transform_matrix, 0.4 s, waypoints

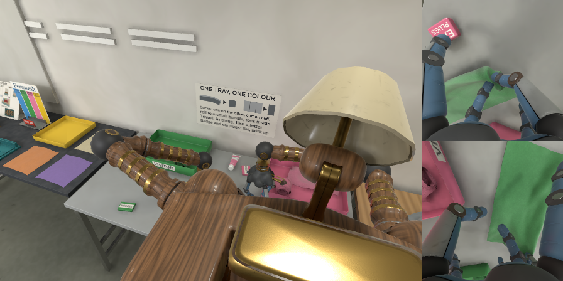R 542 161 945, -1 0 -100, -53 85 0, 40, tips 0 -30 179, 144 0 160, 0 30 179, -146 0 158. L 448 412 894, 1 -1 -100, 15 99 0, 1, tips 0 10 179, 115 0 177, -2 -11 179, -116 0 177. Base. Camera -325 87 1908, 75 28 -60, 35 -94 -1
right matrix: -0.848 -0.530 -0.005 0.542 -0.530 0.848 -0.002 0.161 0.005 0.001 -1.000 0.945; gripper: 0.040; thumb: 0.000 -0.030 0.179; index: 0.144 0.000 0.160; middle: 0.000 0.030 0.179; ring: -0.146 0.000 0.158
left matrix: -0.988 0.153 0.011 0.448 0.153 0.988 -0.006 0.412 -0.012 -0.004 -1.000 0.894; gripper: 0.001; thumb: 0.000 0.010 0.179; index: 0.115 0.000 0.177; middle: -0.002 -0.011 0.179; ring: -0.116 0.000 0.177
base: 0.000 0.000 0.000

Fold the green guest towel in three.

right matrix: -0.766 -0.643 0.004 0.556 -0.643 0.766 -0.001 0.212 -0.002 -0.003 -1.000 0.932; index: 0.147 0.000 0.156; ring: -0.145 0.000 0.158
left matrix: -0.995 0.033 0.093 0.446 0.028 0.998 -0.056 0.413 -0.094 -0.053 -0.994 0.892; gripper: 0.000; thumb: 0.000 -0.006 0.169; middle: 0.000 0.014 0.163; ring: -0.115 0.000 0.177
